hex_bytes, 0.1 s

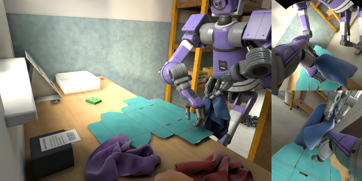R 263 368 681, 0 100 1, 56 1 -83, 37, tips 15 21 125, 21 73 125, 4 72 126, -13 74 122. L 327 254 670, -29 95 14, 17 19 -97, 0, tips 2 -41 122, 20 -45 124, 10 -54 129, -13 -47 122. Base. Camera 1155, 1 33 94, 100 -2 0

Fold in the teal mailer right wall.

8008008008008008009CE8008008008008008008008008008008008007F57F67DF800800800FFF800800800800800800800800800800800800800800800
